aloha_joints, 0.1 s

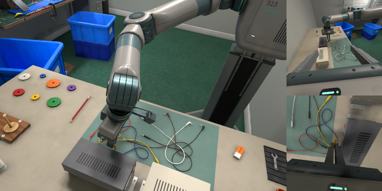R joints 74 35 -73 64 -114 95 -69, 748 -380 82, 0 -18 -98, 100 9 -2, 5. L joints 57 14 -13 82 -91 99 -37, 690 47 343, -3 -91 -42, -99 -2 11, 128. Torso joints 723. Camera 1031 -165 629, -68 -29 -68, -45 89 8
[0.997, 0.240, -0.223, 1.438, -1.580, 1.725, -0.645, 1.00, 1.294, 0.609, -1.281, 1.113, -1.991, 1.660, -1.198, 0.04, 0.723]

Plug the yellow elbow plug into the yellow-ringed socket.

[0.997, 0.240, -0.223, 1.438, -1.580, 1.725, -0.645, 1.00, 1.298, 0.595, -1.283, 1.085, -1.989, 1.670, -1.196, 0.00, 0.723]
